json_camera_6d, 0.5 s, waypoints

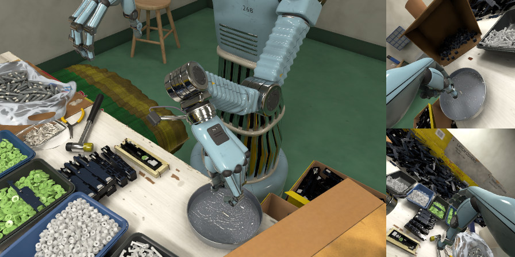R -167 -184 695, -1 76 64, -65 49 -58, 108, tips 16 23 126, 25 155 127, 7 155 127, -11 156 122, -28 156 103. L 61 135 704, -5 72 69, -61 -57 55, 2, tips 18 -71 127, 16 -108 127, 7 -70 82, -9 -63 72, -20 -61 63. Camera 626, 1 -76 -64
{"right": {"position": [-0.167, -0.184, 0.695], "rotation": [0.760, 0.422, -0.494, -0.650, 0.487, -0.583], "gripper": 0.108, "thumb": [0.016, 0.023, 0.126], "index": [0.025, 0.155, 0.127], "middle": [0.007, 0.155, 0.127], "ring": [-0.011, 0.156, 0.122], "little": [-0.028, 0.156, 0.103]}, "left": {"position": [0.061, 0.135, 0.704], "rotation": [-0.794, 0.388, -0.468, -0.606, -0.570, 0.555], "gripper": 0.002, "thumb": [0.018, -0.071, 0.127], "index": [0.016, -0.108, 0.127], "middle": [0.007, -0.070, 0.082], "ring": [-0.009, -0.063, 0.072], "little": [-0.020, -0.061, 0.063]}}

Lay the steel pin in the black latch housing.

{"right": {"position": [-0.167, -0.184, 0.695], "rotation": [0.760, 0.422, -0.494, -0.650, 0.488, -0.583], "gripper": 0.108, "thumb": [0.016, 0.023, 0.126], "index": [0.025, 0.155, 0.127], "middle": [0.007, 0.155, 0.127], "ring": [-0.011, 0.156, 0.122], "little": [-0.028, 0.156, 0.103]}, "left": {"position": [0.076, 0.158, 0.706], "rotation": [-0.646, 0.489, -0.587, -0.761, -0.470, 0.447], "gripper": 0.001, "thumb": [0.016, -0.071, 0.127], "index": [0.016, -0.106, 0.127], "middle": [0.007, -0.069, 0.081], "ring": [-0.010, -0.063, 0.072], "little": [-0.020, -0.061, 0.063]}}
